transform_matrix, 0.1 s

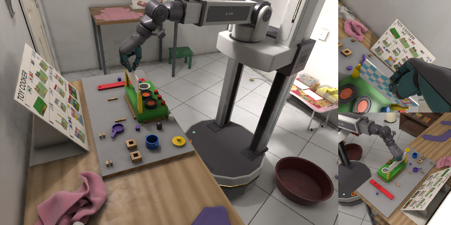R 694 -36 1047, -1 -2 -100, 98 -20 0, 0, tips 16 40 122, 24 56 121, 7 55 123, -8 29 66, -17 31 58. Base. Camera 1079 712 1473, -49 -62 -61, -81 59 4
matrix: 0.196 0.981 -0.009 0.694 0.980 -0.196 -0.022 -0.036 -0.023 -0.005 -1.000 1.047; gripper: 0.000; thumb: 0.016 0.040 0.122; index: 0.024 0.056 0.121; middle: 0.007 0.055 0.123; ring: -0.008 0.029 0.066; little: -0.017 0.031 0.058
base: 0.000 0.000 0.000

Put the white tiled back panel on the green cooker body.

matrix: 0.196 0.981 -0.009 0.694 0.980 -0.196 -0.022 -0.036 -0.023 -0.005 -1.000 1.045; thumb: 0.016 0.047 0.119; index: 0.023 0.053 0.120; middle: 0.006 0.050 0.121; ring: -0.008 0.029 0.064; little: -0.017 0.031 0.059
